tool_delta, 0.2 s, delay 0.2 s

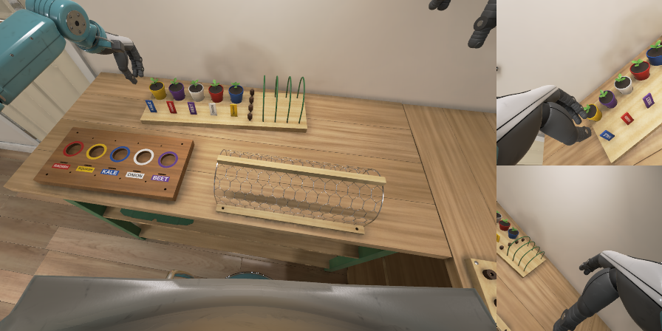R 320 155 362, 0 100 0, 3 0 100, 96, tips 15 -12 123, 21 106 124, 4 106 125. L -327 382 544, 0 100 0, -7 0 -100, 15, tips 15 -31 125, 24 -62 125, 6 -62 125. Base. Head 2 58. Camera 543, 0 85 53, 100 0 0

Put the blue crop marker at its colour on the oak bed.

R500500500 L500500552500500499499t500500500i500500501m500500500
